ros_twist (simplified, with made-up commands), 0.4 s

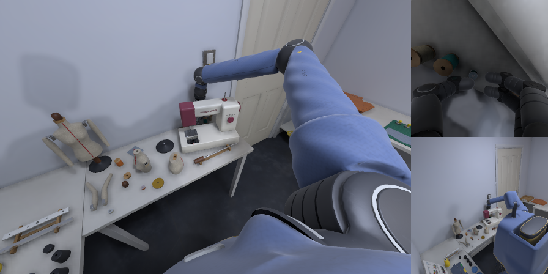R 882 -363 792, 14 7 -99, -48 88 -1, 18, tips 0 -21 159, 15 19 160, -15 20 160. Base. Camera 130 -44 1431, 63 -33 -70, -46 -89 0

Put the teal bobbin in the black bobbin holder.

twist: {linear: {x: 0.015, y: -0.021, z: -0.035}, angular: {x: 0.02, y: -0.02, z: -0.01}}
gripper: {position: 0.018}
thumb: {thumb_x: 0.000, thumb_y: 0.000, thumb_z: 0.000}
index: {index_x: 0.000, index_y: 0.000, index_z: 0.000}
middle: {middle_x: 0.000, middle_y: 0.000, middle_z: 0.000}
cmd_vel: {linear: {x: 0.000, y: 0.000}, angular: {z: 0.002}}
